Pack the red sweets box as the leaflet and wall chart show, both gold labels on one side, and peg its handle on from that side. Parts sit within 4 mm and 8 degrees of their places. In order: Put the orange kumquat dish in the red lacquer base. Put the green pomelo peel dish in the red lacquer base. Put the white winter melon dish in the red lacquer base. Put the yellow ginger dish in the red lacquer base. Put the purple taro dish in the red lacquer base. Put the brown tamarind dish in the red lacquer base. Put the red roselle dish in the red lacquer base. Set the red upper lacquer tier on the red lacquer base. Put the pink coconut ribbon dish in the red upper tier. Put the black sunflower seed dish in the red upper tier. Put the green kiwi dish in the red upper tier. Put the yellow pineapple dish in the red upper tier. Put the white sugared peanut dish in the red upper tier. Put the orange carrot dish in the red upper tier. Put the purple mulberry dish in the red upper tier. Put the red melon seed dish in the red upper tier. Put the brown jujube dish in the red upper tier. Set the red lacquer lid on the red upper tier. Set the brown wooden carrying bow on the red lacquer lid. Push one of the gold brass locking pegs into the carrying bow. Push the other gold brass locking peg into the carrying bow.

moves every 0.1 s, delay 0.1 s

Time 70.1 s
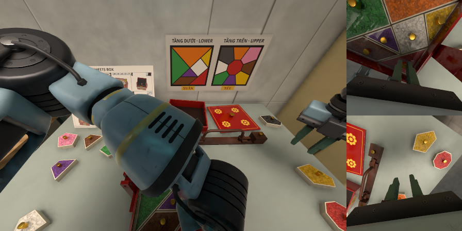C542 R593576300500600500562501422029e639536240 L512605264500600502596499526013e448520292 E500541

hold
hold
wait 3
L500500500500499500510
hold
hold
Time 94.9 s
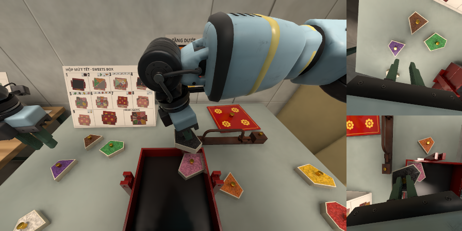C542 R502571304528596508528500404013e563513291 L401577299499600500599501514029e355534240 E500542

R451510477
R458518481500501501500
R467526485
R483530492
R494529497
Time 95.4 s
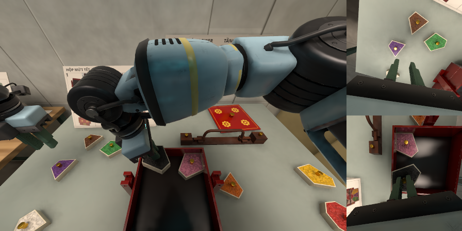C542 R483582295528596508527500404013e544518291 L401577299499600500599501514029e355534240 E500541

R500524500500500500500
R501518500
R500509500
R500503500
hold
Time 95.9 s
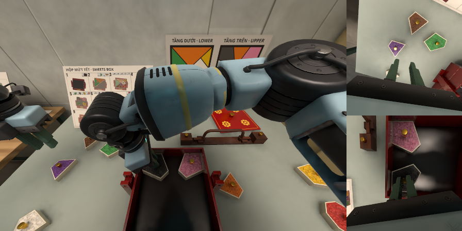C542 R482590295528596508527500404013e543523293 L401577299499600500599501514029e355534240 E500541

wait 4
R499500501
R498500502
R497501502
R497503502
R497504502
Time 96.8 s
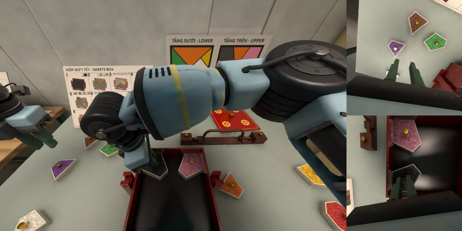C542 R482590295528596508527500404013e542523293 L401577299499600500599501514029e355534240 E500541

R499504501
R500503500501500500500
hold
hold
hold
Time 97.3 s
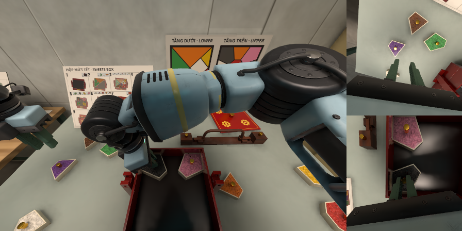C542 R481592296528596509527501404013e541524293 L401577299499600500599501514029e355534240 E500541

hold
hold
R500500500500500500510
hold
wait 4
R500493500 L504502503500501500500
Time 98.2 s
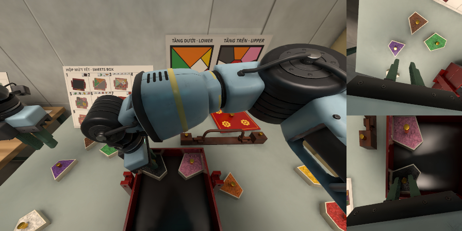C542 R481592296528596509527501404023e541524293 L401577299499600500599501514029e355534240 E500541

R502487500 L509505506500503500500
R514483500500501501500 L518509512500507500500
R528483499499503502500 L525513517500510500500
R541488499499504502500e544489502 L532516522500512500500
R549494499499504502500e552491500 L535519525500513500500
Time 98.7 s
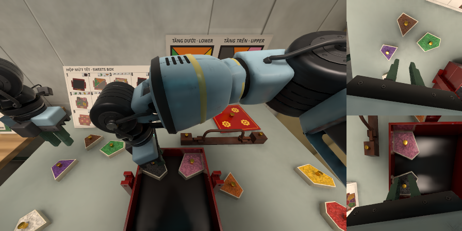C542 R492584295526596507524501403023e554519293 L412582307499600500600501500029e360532251 E500541

R552498499499504503500e557496498 L536520525501513500500
R553500499499505503503e559498494 L535521524501513500500
R554501498499505503500 L531522521500512500500
R553500498499505502500 L525522517500509500500
R553499499499504502500 L515518511501506499500
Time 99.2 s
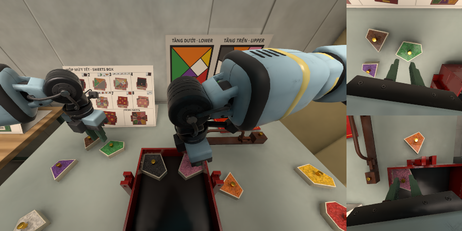C542 R520584295521598504516501401026e585518289 L428594319499600500598501478029e372532269 E500541

R553500499499504503500 L507513505
R553500498499505503500e555508472 L502506501
R553500498500505502500e553506467 L500502500500500500500
R552500499500504502500e550510464
R553500499500504503500e546514460
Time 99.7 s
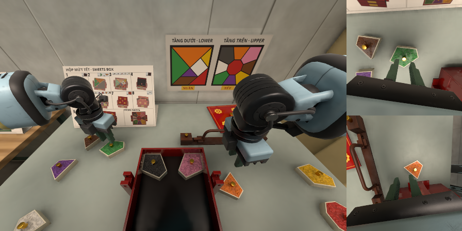C542 R549584294516599502508501400026e615523273 L430597320499600500597501475029e373534270 E500541

R553500499499505503500e544514456
R553500499499505502503
R553500499500505502500 L500499500
R553500499500504503500
R553500499500504503500
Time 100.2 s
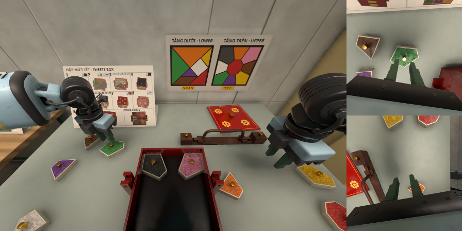C542 R578584293510600500499500400029e635533248 L430597320499600500597501475029e373533270 E500541

R553500499500505502500
R553502499500505502500
R553504499500505503500
R552509499501505503500
R549514499501504502500
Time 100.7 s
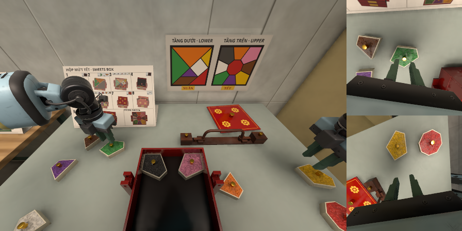C542 R606586293504600500490501401029e642542227 L430597320499600500597501475029e373533270 E500541

R543520499500504502500
R536524500500504502500
R525521500501503502500
R514514500501502501500
R505506500
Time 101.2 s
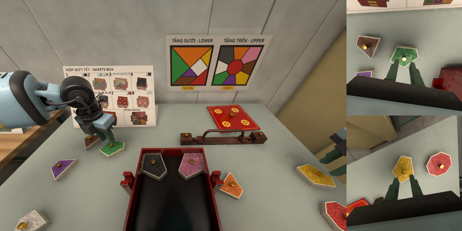C542 R623596292500600501484501401029e643546218 L430597320499600500597501475029e373533270 E500541

R501502500
hold
hold
L500505500
L500510500500500500497
L500517500
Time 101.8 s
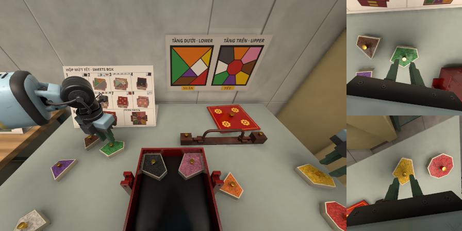C542 R624597292500600501484501401029e643546218 L430599320499600500597501475029e373534271 E500541

L500522500e502506503
L500519500e502505503
L500513501e501503502
L500507500
hold
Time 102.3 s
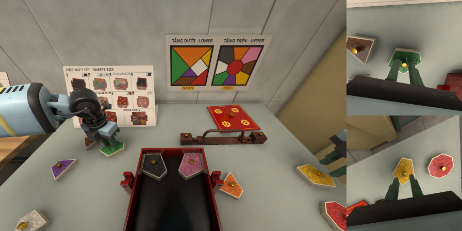C542 R623597292500600501484501401029e643546218 L430607320499600500597501475026e374537272 E500541

hold
L500499500500500500474
hold
hold
hold
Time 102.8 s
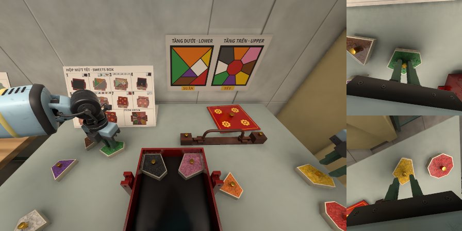C542 R623597292500600501484501401029e643546218 L430608320499600500597501475013e374537272 E500541

hold
hold
L500493500
L501485499
L506474494500498500500
L511465488500496500500
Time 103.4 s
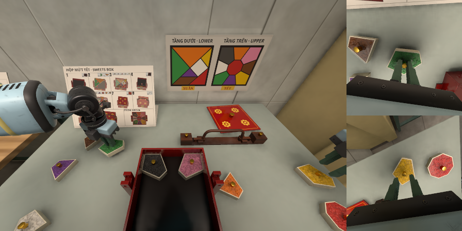C542 R624597292500600501484501401029e643546218 L431602319499600500597501476013e374535271 E500541

L517458482500494500500
L520457477500493500500
L522457475500493500500e507476499
L524459474499492500500e509474500
L527463471499492500500
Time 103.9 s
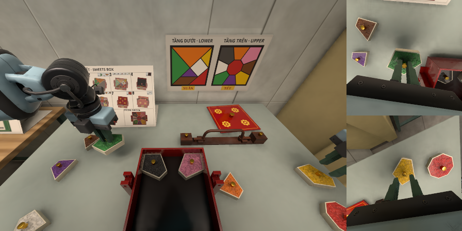C542 R623597292500600501484501401029e643546218 L442579308500600501599501489013e376523270 E500542

L529468468499492500500
L532475465499491500500
L534481463499491499500
L536489461500492499500
L537495460500492500500e526489515
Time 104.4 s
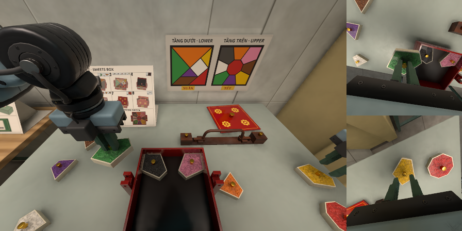C542 R623597292500600501484501401029e643546218 L459566289500600501600500505013e385512273 E500541

L537500460499492500500
L537504460499492499500
L535512462500491499500
L531522466500491499500
L521533478499492499500
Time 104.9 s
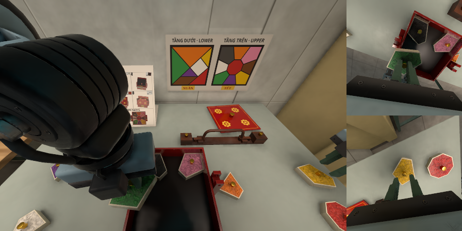C542 R623596292500600501484501401029e643546218 L478571269500600502598499520013e403505281 E500541

L511540489499493499500
L504538496e513513512
L501531499e509511509
L500523500
L500516500
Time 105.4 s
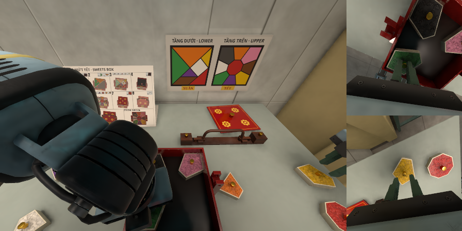C542 R623597292500600501484501401029e643546218 L481589266501600501596499526013e411512287 E500541

L500509500
hold
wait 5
L500500500
L499501498
L498502497500499501500
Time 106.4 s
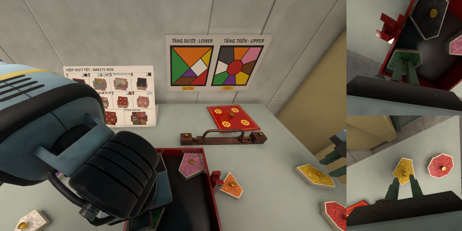C542 R623597292500600501484501401029e643546218 L481591266501600501596499526013e411513288 E500541

L497502497
L498503498
L499504499
hold
L500501500
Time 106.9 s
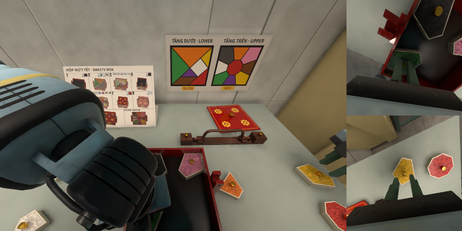C542 R623597292500600501484501401029e643546218 L480593265500600501596499527013e412514288 E500541

hold
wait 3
L500500500501500500510
hold
hold
hold
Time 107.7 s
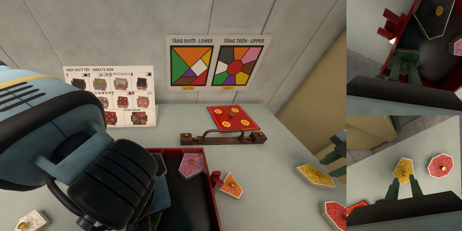C542 R623597292500600501484501401029e643546218 L480593265500600502596499527023e412513288 E500541

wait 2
R500504500
R500510500500500500497
R500517500
R500521500
R500519500
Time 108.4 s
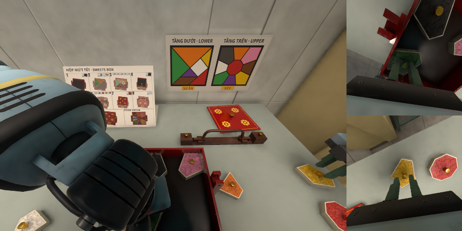C542 R623603292500600500484500401026e643547218 L480593265500600502596499527023e412513288 E500541

R500513500
R500506500
hold
hold
R500500500500500500474
hold
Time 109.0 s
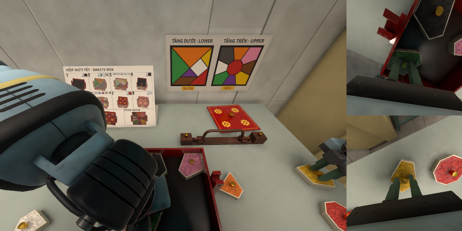C542 R624607293500600501484501401026e643547218 L480593265500600502596499527023e412513288 E500541

hold
hold
hold
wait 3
R500493500 L500493500
R499485500500499500500 L499485500499500500500
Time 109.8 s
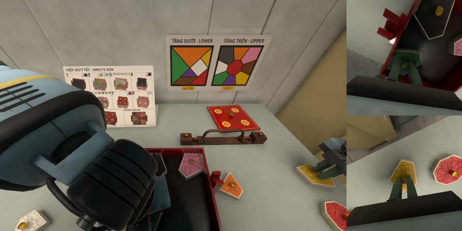C542 R624607292500600501484501401013e643547218 L480593265500600502596499527023e412513288 E500541

R492474498500491500500 L490474501498500500500
R483465496500482500500 L481467504497500499500
R474460494500475500500 L470469509496499499500
R469459493499469500500 L462474514495499499503
R467460493499467500500 L453482512495499499500e442512467
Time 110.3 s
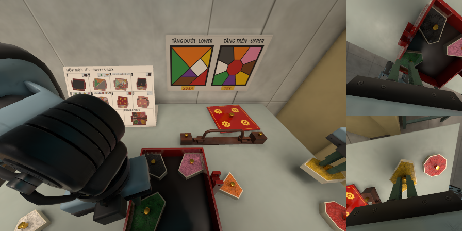C542 R614588290500600501519501402013e643545220 L468577268502600496596499528026e392512278 E500541

R466461493500466500500 L445488508495499499500e440518459
R465464492500466500500 L440494503495499499500e441525453
R463468491499466500500 L436498501495499499500e445531447
R460474491499466500500 L435502498495499499500e453534443
R457480490499466500500 L435506495495499499504e460536439
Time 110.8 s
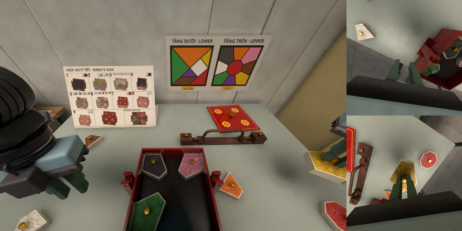C542 R594570286500600501574500432013e642539230 L436574270505599486595499530026e361526251 E500541

R455486489500467501500 L438511492495500500500
R452490489500467501500e490483529 L441517490495500500500
R450495489499467500500e487480533 L449525485495499500500
R449498489499466500500e484480536 L456531481495499499500
R449500489499466501500e479482539 L465535482495499499500
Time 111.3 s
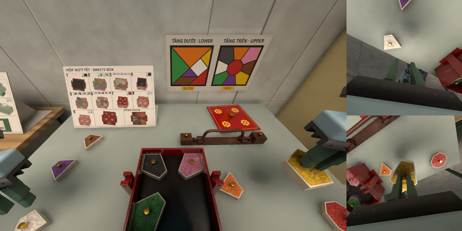C542 R569565280501600501599500488013e635530246 L407585262508597477595499531030e351544221 E500542

R448500489500466501500e473481542 L472535486496499500500
R448501491500467501500e468481543 L481527492
R448501494500467501500e462483544 L487517496498500500500
R448500497499467501500e456486544 L494508499499500500500
R448500499499466501500e453490542 L498503500
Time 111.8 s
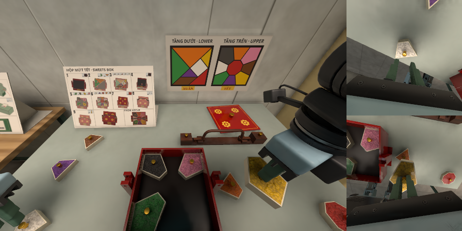C542 R541565275500600500587500549013e617520270 L398597258509595472595500532030e350550210 E500541

R448500496500466500500e450489538
R449502491500467501500e448493533
R451511487500469501500e448500530
R457522485500472501500e451507526
R471534486500482500500e465515521
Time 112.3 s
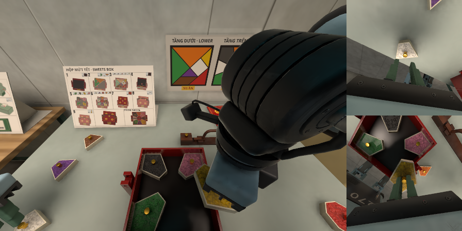C542 R514570270500600500544500590013e589519288 L398597258509596472595500532030e351550210 E500541

R487540489500492501500e481520513
R497539492e492520508
R500531494e496515505
R501524496500500500500
R500517498
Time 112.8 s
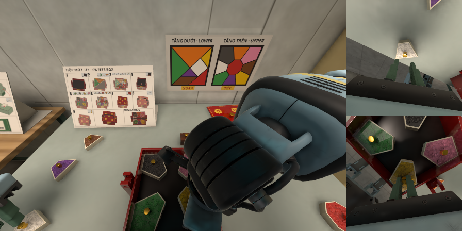C542 R511588266500600500538500593013e583527292 L398597258509596472595500532030e350550210 E500541

R500509500
hold
hold
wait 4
R501500499
R502501498
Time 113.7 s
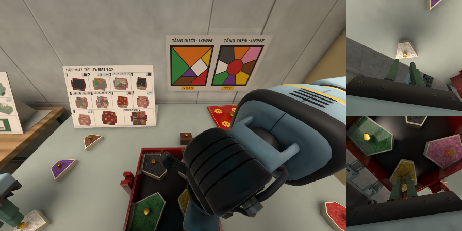C542 R511590266500600500538500593013e583529293 L398597258509596472595500532030e350550210 E500541

R503502497
R503503498
R502503498
R500504499
R500504500
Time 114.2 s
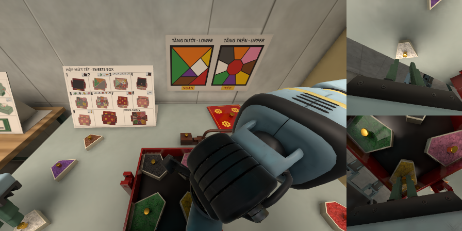C542 R512592265500600500538500593013e583530293 L398597258509596472595500532030e350550210 E500541

R500502500
hold
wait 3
R500500500500500500510
hold
hold
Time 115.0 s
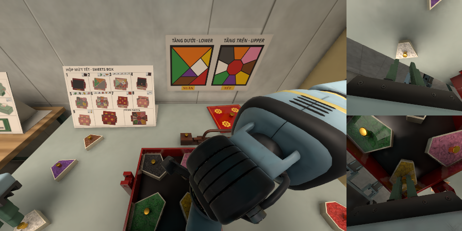C542 R512593265500600500538500593023e583530293 L398597258509596472595500532030e350550210 E500541

hold
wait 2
L500504500
L500510500500500500496
L500517499
L500521499
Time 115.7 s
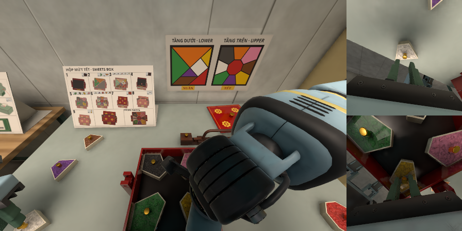C542 R512593265500600500538500593023e583530293 L398601258509596472595500532026e350550209 E500541

L500518499
L500513500
hold
L500502500
hold
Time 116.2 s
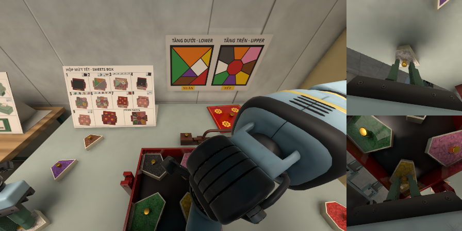C542 R512593265500600500538500593023e583530293 L398607257509596472595500532026e350550209 E500541

L500500500500500500474
hold
hold
hold
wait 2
R500493500 L500493500
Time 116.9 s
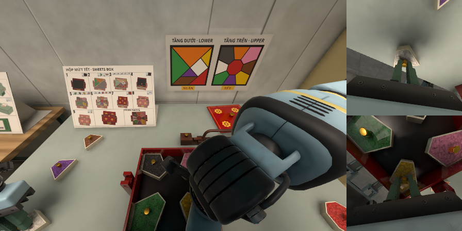C542 R512593265500600500538500593023e583530293 L398607257509596472595500532013e350550209 E500541

R500485501500501500500 L501486500500501500500
R502474503500508500500 L507476501500507500500
R506467507500517500500 L514467504500516500500
R515468514500525500500e524478485 L521462506500524500500
R525474520500530500500e535483480 L526462507499530500500
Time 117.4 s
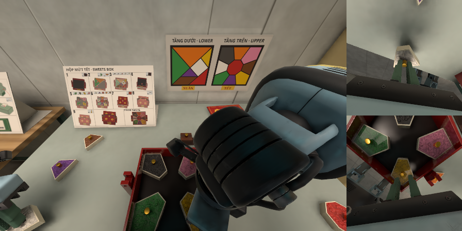C542 R515579268499600500557500582023e590522289 L403593259503596471599500511013e351546219 E500542

R535482519500532500500e543492476 L528462508499532500500
R542489516500533500503e547499472 L529462508500532500500e513469551
R546495514500532499500e548504469 L530466507500532500500e517465548
R548498515500532499500e546509466 L532469508500532500500
R549500516500531500500e543513463 L535474509500532500500
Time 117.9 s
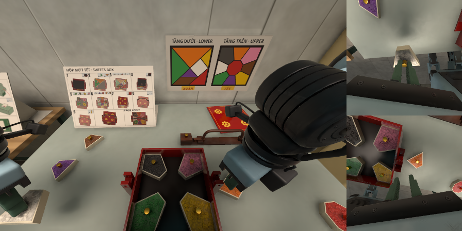C542 R537574277499600500594500535026e614523273 L419574264485596475588501453013e358530245 E500541

R549500518500531500500e540513461 L537478510500532500500
R549500519500531499500e535513462 L539483511499532500500
R549500520500531499503e528513464 L541488512499532500500
R549500521500531499500 L543493512500532499500
R549500522501531499500 L545497513500532499500
